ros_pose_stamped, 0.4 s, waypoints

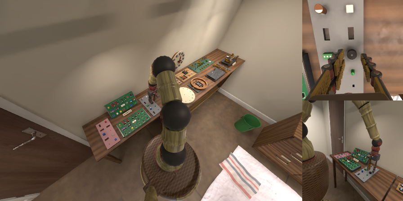R 529 -289 61, 0 0 -100, -2 -100 0, 38. Base. Camera 36 140 959, 45 -38 -81, -64 -77 0
pose: {position: {x: 0.5287, y: -0.2886, z: 0.0608}, orientation: {x: -1.000, y: 0.009, z: 0.001, w: 0.001}}
gripper: {position: 0.0381}
base: {forward: 0.0000, left: 0.0000, turn_left: 0.000}

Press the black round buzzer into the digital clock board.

pose: {position: {x: 0.5285, y: -0.2870, z: 0.0597}, orientation: {x: -1.000, y: 0.009, z: -0.001, w: -0.001}}
base: {forward: 0.0000, left: -0.0002, turn_left: 0.000}
